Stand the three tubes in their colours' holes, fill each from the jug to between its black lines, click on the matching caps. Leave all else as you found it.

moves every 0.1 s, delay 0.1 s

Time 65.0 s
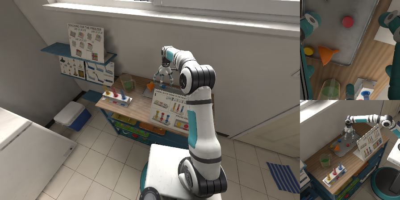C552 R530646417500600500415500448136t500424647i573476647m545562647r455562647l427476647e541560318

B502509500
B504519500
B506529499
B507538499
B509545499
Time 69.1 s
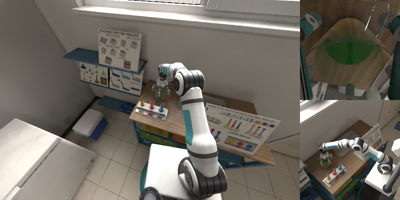C552 R527679416500600500416500445136t500424647i573476647m545562647r455562647l427476647e539571325

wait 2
Rt500505500i498501500m499498500r501499500l503501500
Rt500507500i496501500m498497500r502497500l504501500
hold
Rt500502500i496501500m497497500l504501500
Ri496501500m497497500r502497500l504502500
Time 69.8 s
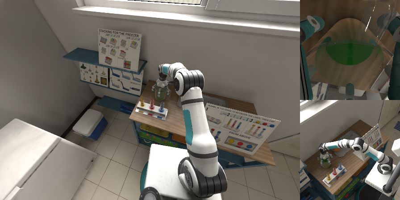C552 R527679416500600500416500445127t500430647i568478647m542558647r457559647l432478647e539571325

Rt500500499i496502500m497497500l504502500
Rt500501500i496502500m498496500r502497500l504502500
Rt500502500i496502500m498496500r502497500l505501500
Rt500503500i496501500m498496500r502497500l505501500
Rt500503500i496501500m497497500r502497500l505501500
Rt500503500i496501500m497497500r502497500l505502500
Rt500503500i496501500m497497500r500501500l505502500
Rt500503500i496501500m497496500l500501500
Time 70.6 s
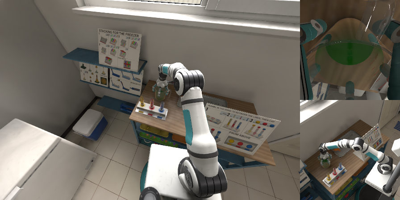C552 R527679416500600500416500445116t500434647i561480647m537552647r460555647l440480647e539571325

Rt500504500i496501500m501500500l499500500
Ri496501500
Rt500503500i501500500m501500500
Rt500503500i501500500r499500500
hold
R500499499t500505500i489503499m493492500r506491500l511503500
Rt500520497i469510494m481475495r519474497l530510495
Rt500533493i453515485m471460486r530459489l547515486
Rt500536491i451516482m469458483r531457486l550516483
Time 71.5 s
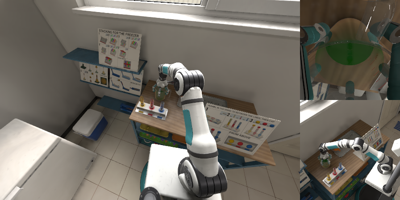C552 R527679416500600500416500445109t500439647i557481647m536550647r461553647l441481647e539571325

hold
hold
R501497499
R501496499
R500492499
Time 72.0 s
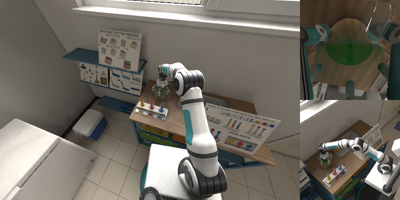C552 R527679416500600500416500445107t500441646i556482646m536549647r462553647l442481646e539571325

R500488498501499500500
R498483497500496498500
R496479497499494496500
R493475496499491494500
R491472494499488492500
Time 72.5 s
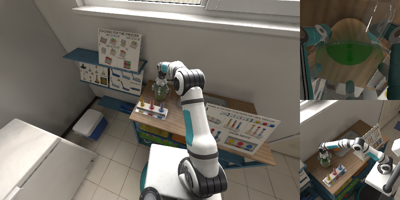C552 R526673416503600499419502441107t500441646i556482646m536549647r462553647l442481646e538568324

R488471492499485490500
R486472491499482488500
R484473491500481487500
R483475490501480487500
R484476490502480487500
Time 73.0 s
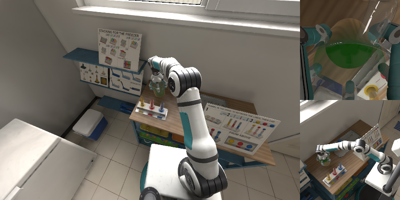C552 R519659412523597502442515420107t500441646i556482646m536549647r462553647l442481646e530563318

R484478489503480487500
R484481489504480487500
R484483489505480487500
R484485489506480488500
R484487489507480489500
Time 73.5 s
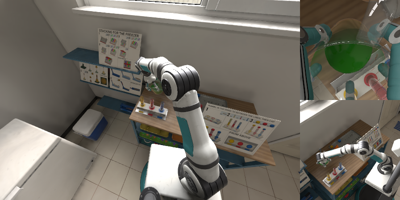C552 R511649408543588520482530406107t500441646i556482646m536549647r462553647l442481646e523555309

R485490489508480489500
R485492489508481489500i452515482m471458483r530457486l549517483
R487493490508483491500
R489494491508484493500
R491495492506487494500
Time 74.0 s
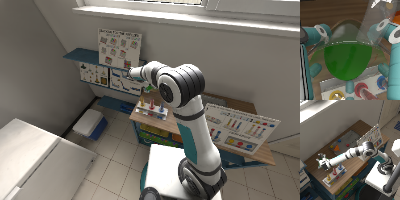C552 R502644404547574548524542413107t500441646i556482646m536549647r462553647l442481646e520547298

R493496494505490495500
R495497496504494497500
R498497496502497499500
hold
R501498498501499499500
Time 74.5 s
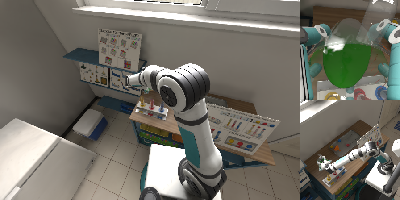C552 R498643402542566561541546421107t500441646i556482646m536549647r462553647l442481646e520545293

R501498499
hold
hold
hold
hold
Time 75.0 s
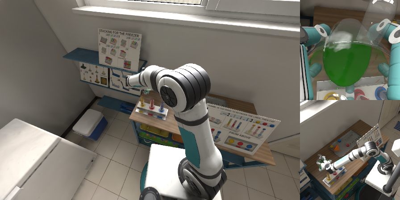C552 R498643403542566562542546422107t500441646i556482646m536549647r462553647l442481646e520545293

hold
hold
hold
hold
hold
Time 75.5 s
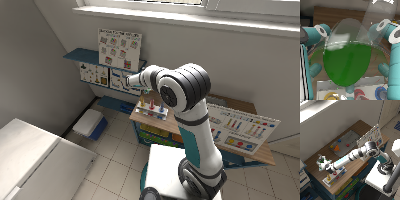C552 R498643403542566562542546422107t500441646i556482646m536549647r462553647l442481646e520545293

hold
R500498498501500500500
R500498497502500499500
R499499496503500499500
R498501495503500499500
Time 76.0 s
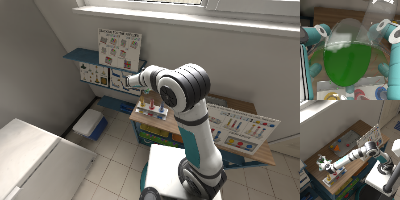C552 R498643402543565563542547422107t500441646i556482646m536549647r462553647l442481646e519545293

R497502493503501498500
R497502493504501497500i451514482m472458483r529457486
R497502493504500497500
R497502493504500497500
R498501494504500498500
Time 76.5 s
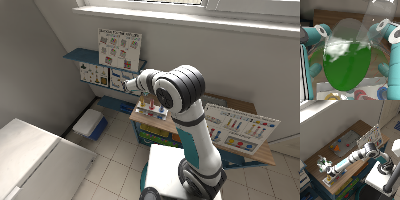C552 R496645400545560566544549425107t500441646i555482646m536549647r462553647l442481646e517546293

R498501495503500498500
R499500495502500499500
R499499496
R500498498501500499500
hold
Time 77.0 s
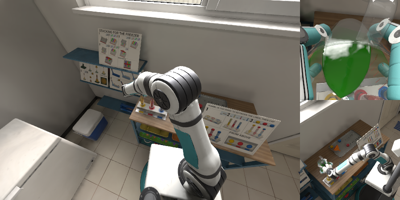C552 R495646398547556568545551427107t500441646i555482646m536549647r462553647l442481646e515547293

hold
hold
hold
hold
R502498498
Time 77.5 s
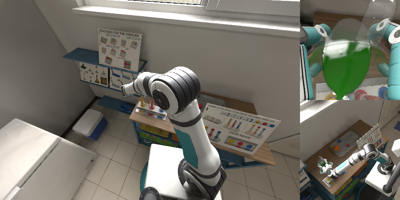C552 R495646398547556568545551427107t500441646i555482646m536549647r462553647l442481646e515547293

hold
R501497498
hold
hold
hold
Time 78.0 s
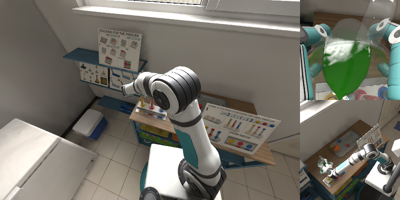C552 R495646398547556568545551427107t500441646i555482646m536549647r462553647l442481646e515547293

hold
Rr528456486
hold
hold
hold
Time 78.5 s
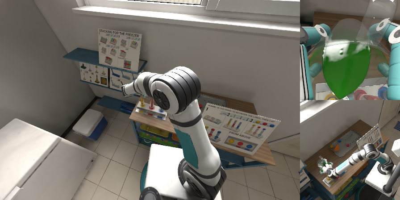C552 R495646398547556568545551427107t500441646i555482647m536549647r461553647l442481646e515547293

hold
R501497498503500499500
R500496497505500497500
R500495498505500497500
R500496499504500498500
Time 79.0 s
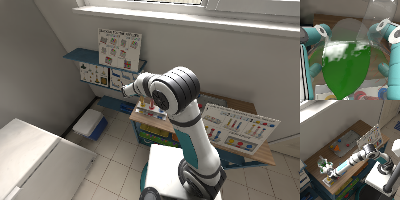C552 R495646398548553570546553429107t500441646i555482647m536549647r461553647l442481646e514547293

R501497499
R501497499501500499500
hold
hold
hold
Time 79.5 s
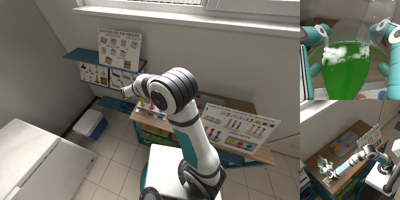C552 R495645398549549572547554430107t500441646i555482647m536549647r461553647l442481646e514547293

hold
R501497498
hold
hold
R500498498501500499500
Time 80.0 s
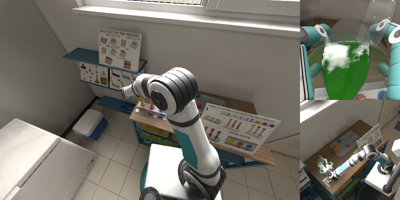C552 R495645398549549572547554430107t500441646i555482647m536549647r461553647l442481646e514547293

hold
hold
R501497498501500500500
hold
hold
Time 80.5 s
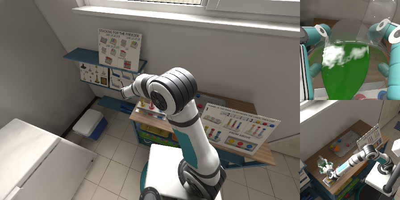C552 R495645398550549572548554431107t500441646i555482647m536549647r461553647l442481646e513547293

hold
R501497499501500499500
hold
R500498498
R500498498501500500500
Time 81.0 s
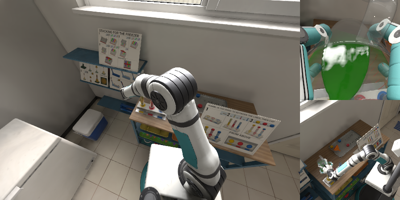C552 R495645398550548572548554431107t500441646i555482647m536549647r461553647l442481646e513548293

hold
R501497498
hold
hold
R501498498501500499500
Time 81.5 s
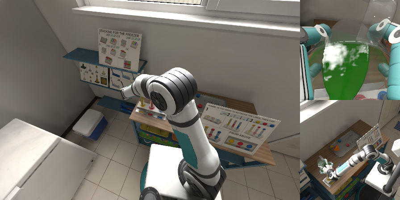C552 R495645398550548572548554431107t500441646i555482647m536549647r461553647l442481646e513547293

hold
R500498499501500500500
hold
R501497498501500500500
hold
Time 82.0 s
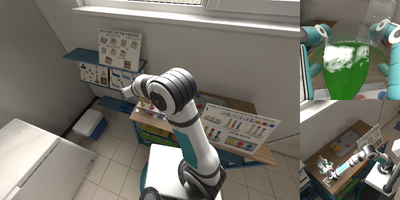C552 R495645398550547572548554431107t500441646i555482647m536549647r461553647l442481646e513548293

R501497498501500499500
Ri451513482m472457483
hold
R500498499501500500500
hold
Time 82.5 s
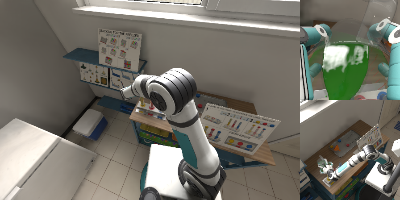C552 R495644398550546573548555432107t500441646i555482646m536548647r461553647l442481646e513548293

hold
R501497498
R501497498501500499500
hold
R501498498501500500500
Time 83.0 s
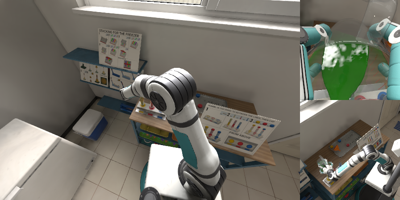C552 R495644398551546573549555432107t500441646i555481646m536548647r461553647l442481646e513548293

hold
hold
R501498499501500499500
hold
R500498498
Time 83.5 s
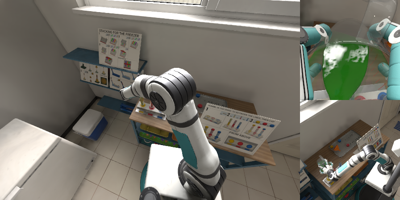C552 R495644398551545573549555432107t500441646i555481646m536548647r461553647l442481646e513548293

hold
R501500499497500502500
R502502500494500505500
R503503500493500506500
R502502501493500505500
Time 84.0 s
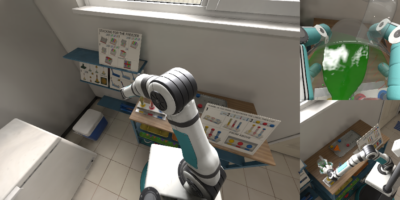C552 R495645398549550571547553430107t500441646i555481646m536548647r461553647l442481646e514547293

R503497502495500503500
R504492503498500502500
R505489505499500501500
R506488507499500501500
R506489507499500501500
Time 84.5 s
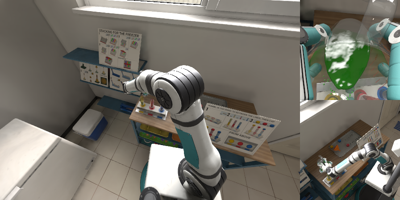C552 R496644400546559566544550425107t500441646i555481646m536548647r461552647l442481646e517546293

R505492504
R503495501
hold
R501497499
hold
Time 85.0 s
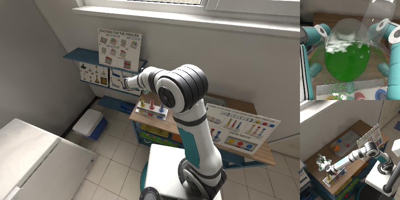C552 R498642402545561565543549424107t500441646i555481646m536548647r461552647l442481646e518545293

hold
hold
hold
hold
hold
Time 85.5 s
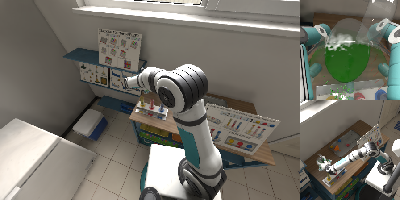C552 R498642403545561565543549424107t500441646i555481646m536548647r461552647l442481646e519545293

hold
hold
hold
hold
hold
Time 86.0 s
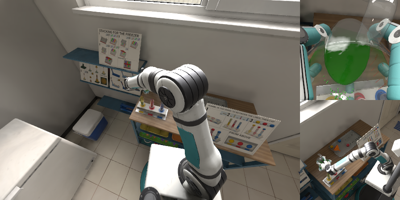C552 R498642403545561565543549424107t500441646i555481646m536548647r461552647l442481646e518545293

hold
Rt500535491m473458483r527456486
hold
hold
hold
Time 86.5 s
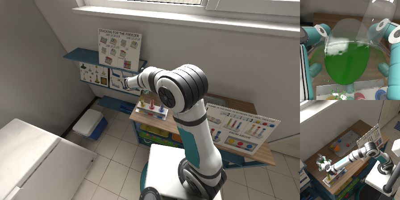C552 R498642403545561565543549424107t500441646i555481646m536548647r461552647l442481646e518545293

hold
hold
hold
hold
hold
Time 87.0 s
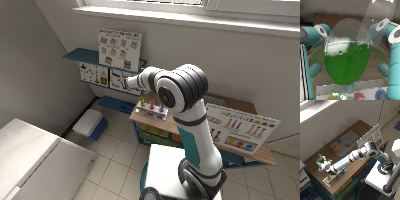C552 R498642403545561565543549424107t500441646i555481646m536548647r461552647l442481646e518545293

hold
hold
R503498497
R506498495
R512498493
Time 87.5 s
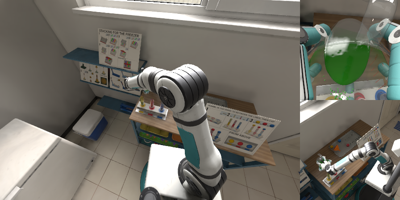C552 R499642402545561565543549424107t500441646i555481646m536548647r461552647l442481646e519544292

R517498491501500499500
R522498488502500499500
R525499486502500499500
R525499485502500498500
R524499486502500498500
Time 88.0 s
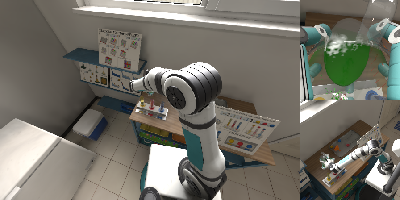C552 R508642398546559567544550425107t500441646i555481646m536548647r461552647l442481646e523541289

R519500488502500498500
R514501489503500498500
R508503491503501498500
R502503493503501498500
R499504494503500498500
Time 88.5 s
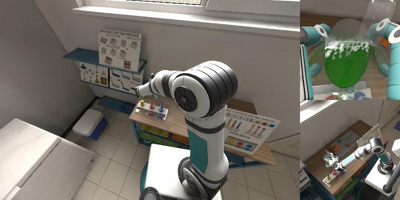C552 R516644392548554569546552428107t500441646i555481646m536548647r461552647l442481646e526539286

R499503495503500498500
R500501497
R500500497
R501499498501500500500
hold
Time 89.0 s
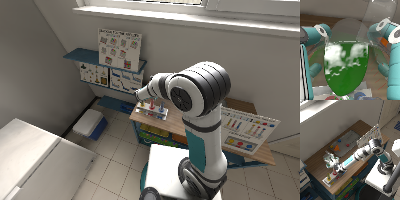C552 R516645390549552570547553429107t500441646i555481646m536548647r461552647l442481646e525540287

hold
hold
hold
hold
hold
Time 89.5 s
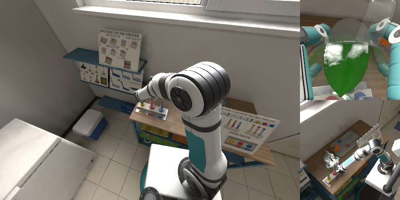C552 R516646390549551571547553429107t500441646i555481646m536548647r461552647l442481646e524540287

hold
hold
hold
R500497498501500499500
R500496497503500498500
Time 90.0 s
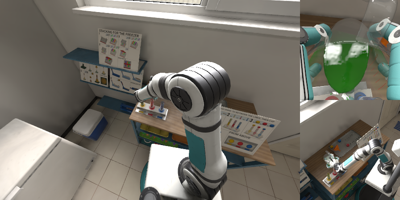C552 R516646390549551571547553429107t500441646i555481646m536548647r461552647l442481646e524540287

R499495497506500497500
R500495497505500497500
R500496498503500497500
R501497499502500498500
hold
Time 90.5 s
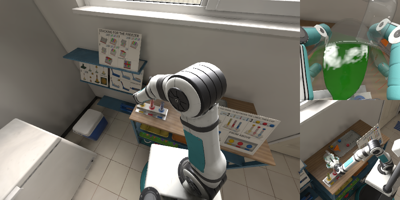C552 R515644390551544574549555433107t500441646i555481646m536548647r461552647l442481646e523540288

R501498499501500500500
R501498498
hold
hold
R501498499501500499500
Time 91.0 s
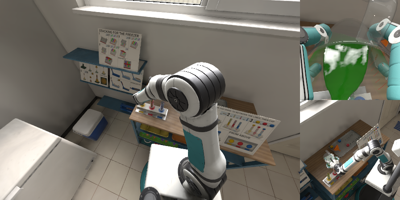C552 R516644390551544574549555433107t500441646i555481646m536548647r461552647l442481646e523540288

hold
Rt500536491i452514482m473458484l550516482
R501498498501500500500
hold
hold
